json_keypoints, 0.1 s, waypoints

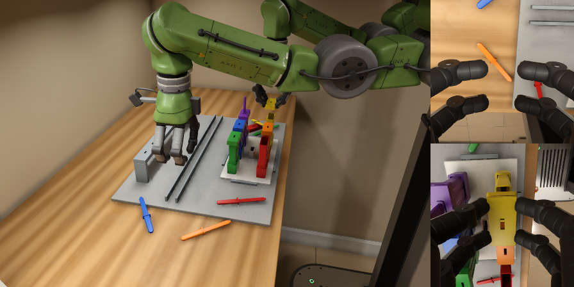R 360 -79 167, 0 0 -100, -100 2 0, 21, tips 18 -18 145, 18 19 146, -18 19 146, -18 -19 146. L 514 299 179, 0 0 -100, -1 -100 0, 24, tips 18 20 131, 18 -20 130, -18 -20 130, -18 20 131. Base. Camera 297 866 549, 21 -85 -49, -97 -24 0
{"right": {"points": [359.5, -78.6, 287.3, 380.3, -79.2, 167.3, 339.0, -78.5, 167.3], "thumb": [18.4, -18.4, 145.4], "index": [18.4, 18.8, 145.6], "middle": [-18.4, 18.9, 145.6], "ring": [-18.4, -18.5, 145.8]}, "left": {"points": [514.1, 299.2, 298.9, 513.5, 277.3, 178.9, 513.9, 321.1, 178.9], "thumb": [18.3, 19.9, 130.6], "index": [18.4, -19.9, 130.1], "middle": [-18.4, -20.2, 130.5], "ring": [-18.4, 20.0, 130.9]}, "base": [0.0, 0.0, 0.000]}

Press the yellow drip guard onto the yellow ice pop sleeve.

{"right": {"points": [358.4, -79.0, 287.6, 371.8, -79.0, 167.6, 345.4, -78.6, 167.6], "thumb": [18.4, 1.0, 136.4], "index": [18.4, -10.9, 131.2], "middle": [-18.4, -10.1, 131.6], "ring": [-18.4, 11.3, 131.4]}, "left": {"points": [510.8, 298.6, 299.7, 512.2, 276.6, 179.7, 512.5, 320.6, 179.7], "thumb": [18.3, 19.5, 130.7], "index": [18.4, -20.6, 129.7], "middle": [-18.4, -21.0, 130.4], "ring": [-18.4, 20.6, 130.3]}, "base": [-0.1, -0.1, 0.000]}
